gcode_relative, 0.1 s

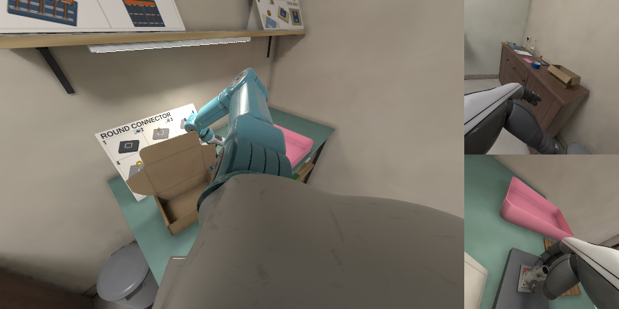R 185 -678 63, 0 0 -100, -97 -22 0, 27, tips 15 26 124, 24 68 125, 7 68 125. L 415 194 145, 38 -77 -52, -86 -50 11, 96, tips 15 12 123, 21 -106 124, 4 -106 125. Base. Head -86 39. Camera 86 -85 563, 6 -77 -63, -100 -8 0

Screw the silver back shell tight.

T1 G91 G1 X0.0 Y0.0 Z0.0 A0.0 B0.0 C0.0 S10.4
T1 M100 (middle) -0.2 -1.3 -0.6
